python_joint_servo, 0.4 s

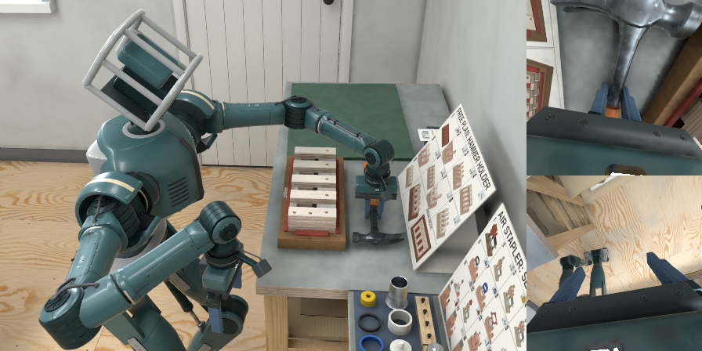R joints 107 77 -83 120 -74 109 -134, 344 -338 1042, 0 0 -100, 0 -100 0, 110. L joints 85 31 -87 67 84 -91 -44, 579 223 882, 0 5 -100, -98 -17 0, 22. Torso joints 345. Base. Camera 653 -1086 1899, -24 79 -56, 96 27 -3
right.servo_j([1.871, 1.349, -1.441, 2.096, -1.290, 1.899, -2.343])
right.gripper.move(0.110)
left.servo_j([1.484, 0.545, -1.514, 1.174, 1.462, -1.584, -0.768])
left.gripper.move(0.022)
torso.move(0.345)
base.move(0.000, 0.000, 0.000)

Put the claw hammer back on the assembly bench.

right.servo_j([1.871, 1.351, -1.440, 2.098, -1.290, 1.898, -2.343])
left.servo_j([1.476, 0.550, -1.510, 1.180, 1.461, -1.576, -0.768])
left.gripper.move(0.000)
